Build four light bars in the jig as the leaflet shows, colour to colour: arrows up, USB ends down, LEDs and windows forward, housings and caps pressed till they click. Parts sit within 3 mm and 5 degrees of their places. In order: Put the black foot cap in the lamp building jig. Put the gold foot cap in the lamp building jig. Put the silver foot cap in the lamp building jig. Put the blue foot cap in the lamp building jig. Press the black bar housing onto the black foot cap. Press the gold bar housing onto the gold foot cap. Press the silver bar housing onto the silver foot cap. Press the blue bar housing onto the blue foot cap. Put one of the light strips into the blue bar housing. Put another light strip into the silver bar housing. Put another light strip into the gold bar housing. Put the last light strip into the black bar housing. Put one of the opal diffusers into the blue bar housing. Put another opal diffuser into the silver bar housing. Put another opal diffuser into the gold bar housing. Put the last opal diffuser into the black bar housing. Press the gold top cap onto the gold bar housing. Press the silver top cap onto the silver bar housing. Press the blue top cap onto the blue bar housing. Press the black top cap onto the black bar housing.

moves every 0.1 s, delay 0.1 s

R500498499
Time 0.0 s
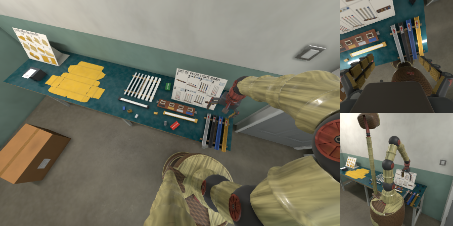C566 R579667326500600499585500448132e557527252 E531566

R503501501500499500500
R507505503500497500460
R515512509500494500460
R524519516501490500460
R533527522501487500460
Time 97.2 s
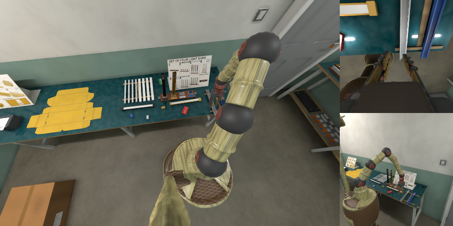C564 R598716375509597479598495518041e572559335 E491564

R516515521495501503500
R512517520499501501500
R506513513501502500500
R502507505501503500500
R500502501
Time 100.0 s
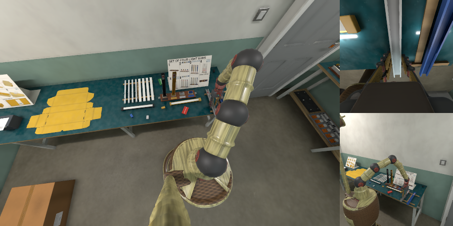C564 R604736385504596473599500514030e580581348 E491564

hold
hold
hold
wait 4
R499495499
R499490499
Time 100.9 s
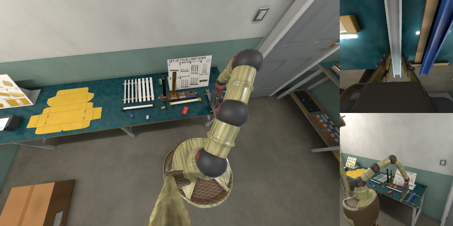C564 R604736385504596473599500514029e580581348 E491564

R499484499
R500478500501500500500
R501471504504501499500
R501466509507502497500
R501459515513503495500
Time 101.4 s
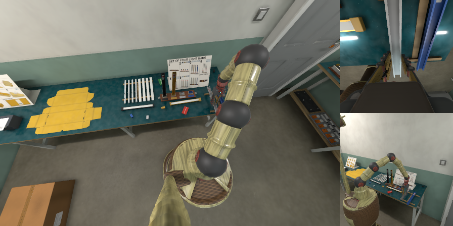C564 R604725386505597477599498513029e579574344 E491564

R498454519518504494500
R491449520522504494500
R483448519524504495500
R471453516526503498500
R462461514525501500500
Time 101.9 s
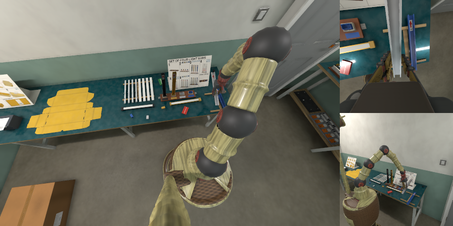C564 R600701397515598514599485502029e570552328 E491564

R459474510522499502500
R460484509518497503500
R459491508516496504500
R450497509518495506500
R439503511521493508500
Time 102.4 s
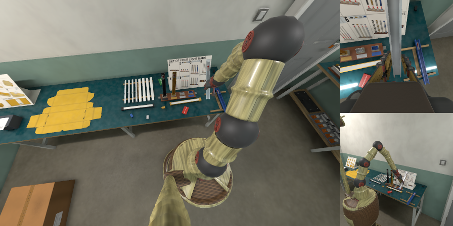C564 R579690404510586550599489500029e560541317 E491564

R436508512522491508500
R437511514523491507500
R442514516524492507500
R449515517525494506500
R458516515525496505500
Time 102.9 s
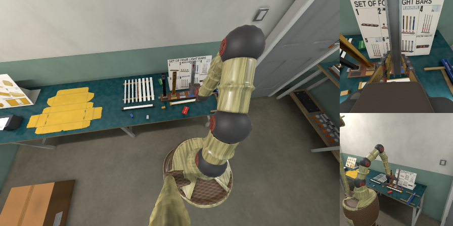C564 R547695412492558581599499511029e552551328 E491564

R466518512523498504500
R476519509518499503500
R485519505513500502500
R493515502507499501500
R498510500502498500500
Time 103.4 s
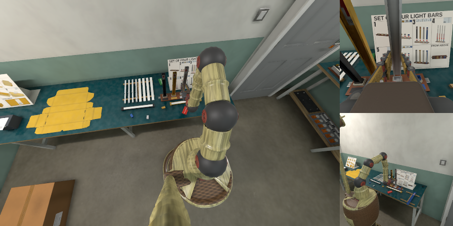C564 R533704417487528595599501513029e543578347 E491564

R501504499
R501501498500499500500
hold
hold
R501499500
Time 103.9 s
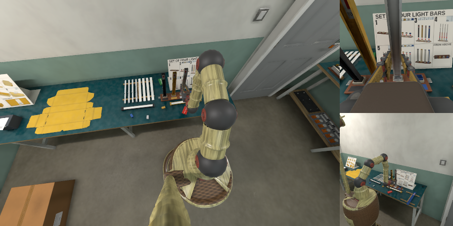C564 R532706418485527595599500515029e543583349 E491564

Re498503519
R502498500
R502498500
Re499503520
hold
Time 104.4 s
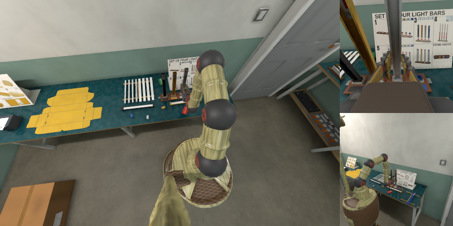C564 R533706418485528595599500515029e544583349 E491564

hold
R500499499
R500501499
R501503499
R501503498
R500503498
R500503499
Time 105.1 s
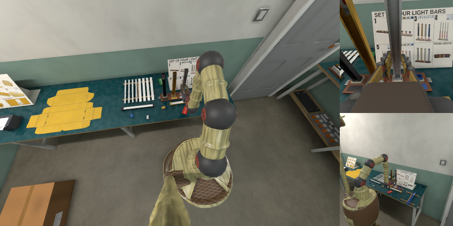C564 R533708418485528595599500515029e544584350 E491564

R500504500
R501504499
R501504499
R501504499
R500504499
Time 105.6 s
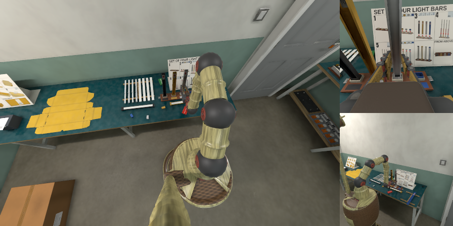C564 R533711418485528595599500515029e544587351 E491564

hold
hold
R501500498
R501503498499500500500
R501506497497500500500
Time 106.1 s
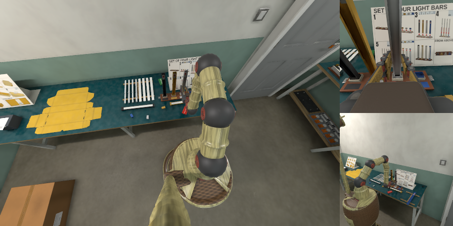C564 R533712418485527595599500515029e544589352 E491564

R501509496
R501511495496500499500
R501514495494500499500
R501515494
R501516494494500499500
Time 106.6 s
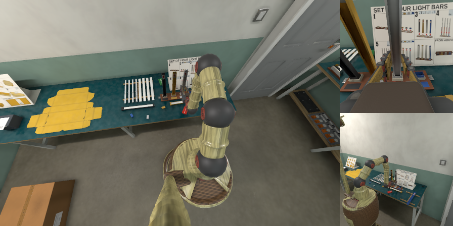C564 R533713419485527595599500515029e544590354 E491564

R501515494
R501509496496501500500
R501503497498500500500
R500501498499500500500
hold
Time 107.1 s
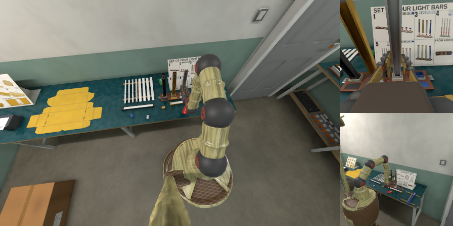C564 R533713419485527595599500515029e544589353 E491564

hold
hold
R501498498500500500500
hold
hold
